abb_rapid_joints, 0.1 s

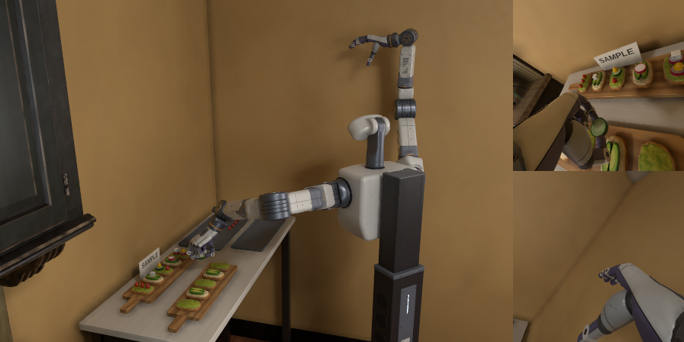R joints 147 19 -29 47 67 -102 11, 376 -179 867, 58 37 -72, 63 36 69, 96, tips 15 -12 123, 21 106 124, 4 106 125, -13 107 122, -28 104 102. L joints 69 119 -88 113 54 -67 91, 263 684 93, 1 0 -100, -14 -99 0, 17, tips 17 -24 106, 18 -67 107, 6 -44 65, -10 -42 57, -22 -41 52. Torso joints 694. Base. Camera -1286 1208 871, 86 -44 -25, -45 -89 -2
T_ROB_R: MoveAbsJ [147.4,19.1,-29.0,46.9,67.5,-102.2,11.1], vmax, fine, tool0;
T_ROB_R: g_MoveTo 96.0;
T_ROB_R: Set_thumb [14.9,-12.0,123.1];
T_ROB_R: Set_index [21.1,105.6,124.2];
T_ROB_R: Set_middle [3.9,106.3,125.3];
T_ROB_R: Set_ring [-12.5,106.7,121.6];
T_ROB_R: Set_little [-28.1,104.4,102.2];
T_ROB_L: MoveAbsJ [69.4,119.0,-87.6,113.4,53.6,-67.1,90.8], vmax, fine, tool0;
T_ROB_L: g_MoveTo 16.9;
T_ROB_L: Set_thumb [16.7,-23.9,106.1];
T_ROB_L: Set_index [17.5,-67.1,107.4];
T_ROB_L: Set_middle [6.5,-44.4,64.6];
T_ROB_L: Set_ring [-9.8,-41.9,57.3];
T_ROB_L: Set_little [-21.7,-41.0,52.4];
Set_torso [694.5];
Set_base [0.0,0.0,0.0];

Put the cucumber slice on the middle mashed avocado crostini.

T_ROB_R: MoveAbsJ [147.5,19.0,-29.1,46.7,67.4,-102.2,10.9], vmax, fine, tool0;
T_ROB_L: MoveAbsJ [68.9,123.7,-92.6,112.4,52.6,-63.4,94.0], vmax, fine, tool0;
T_ROB_L: g_MoveTo 13.1;
T_ROB_L: Set_thumb [16.5,-25.3,105.2];
T_ROB_L: Set_index [17.4,-64.2,106.3];
T_ROB_L: Set_middle [6.5,-43.9,65.0];
T_ROB_L: Set_ring [-9.9,-41.6,57.4];
T_ROB_L: Set_little [-21.4,-41.0,52.4];
Set_base [0.1,0.0,0.0];
